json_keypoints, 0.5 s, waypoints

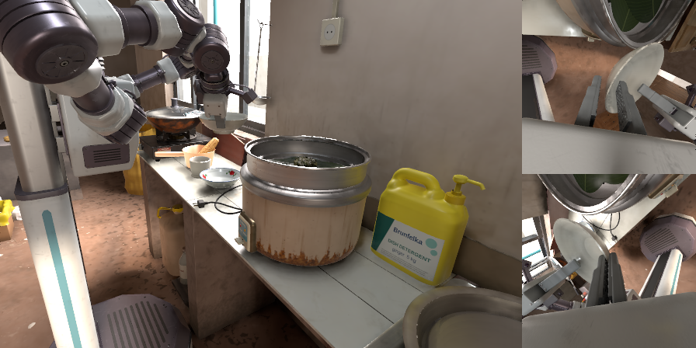R 302 -302 372, 36 50 -79, -45 -65 -61, 3. L 337 -208 374, -8 -61 -79, -11 -78 62, 26. Camera -51 -979 516, 55 76 -34, 82 -57 4
{"right": {"points": [258.8, -361.9, 467.2, 306.8, -294.6, 379.4, 296.4, -309.4, 365.4]}, "left": {"points": [347.0, -134.7, 468.0, 334.4, -225.9, 387.7, 339.3, -190.1, 359.4]}}

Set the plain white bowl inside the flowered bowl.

{"right": {"points": [258.8, -362.7, 467.3, 306.4, -296.0, 379.0, 297.4, -309.0, 366.6]}, "left": {"points": [347.6, -135.5, 468.3, 336.3, -216.4, 379.9, 338.4, -200.8, 367.6]}}
